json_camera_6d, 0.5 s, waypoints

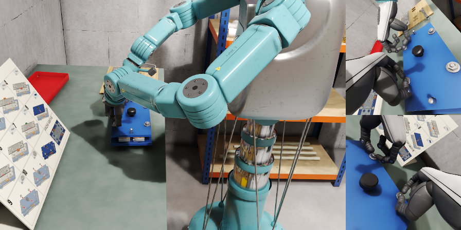R -198 -32 1220, -5 87 49, -91 16 -38, 1, tips 18 35 106, 18 58 109, 6 44 67. L -187 30 1110, -5 88 48, 47 44 -76, 1, tips 18 -34 107, 18 -58 109, 7 -44 67. Base. Camera 635, 5 -87 -49
{"right": {"position": [-0.198, -0.032, 1.220], "rotation": [0.415, 0.461, -0.784, -0.908, 0.165, -0.384], "gripper": 0.001, "thumb": [0.018, 0.035, 0.106], "index": [0.018, 0.058, 0.109], "middle": [0.006, 0.044, 0.067]}, "left": {"position": [-0.187, 0.030, 1.110], "rotation": [0.880, -0.190, 0.435, 0.472, 0.441, -0.763], "gripper": 0.001, "thumb": [0.018, -0.034, 0.107], "index": [0.018, -0.058, 0.109], "middle": [0.007, -0.044, 0.067]}, "base": [0.000, 0.000, 0.000]}

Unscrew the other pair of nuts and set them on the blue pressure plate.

{"right": {"position": [-0.199, -0.030, 1.219], "rotation": [0.914, 0.234, -0.331, -0.402, 0.432, -0.807], "gripper": 0.000, "thumb": [0.020, 0.054, 0.094], "index": [0.023, 0.036, 0.093], "middle": [0.006, 0.044, 0.063]}, "left": {"position": [-0.186, 0.032, 1.109], "rotation": [0.346, -0.439, 0.829, 0.937, 0.209, -0.281], "gripper": 0.000, "thumb": [0.021, -0.056, 0.092], "index": [0.023, -0.036, 0.093], "middle": [0.007, -0.044, 0.063]}, "base": [0.000, 0.001, 0.000]}
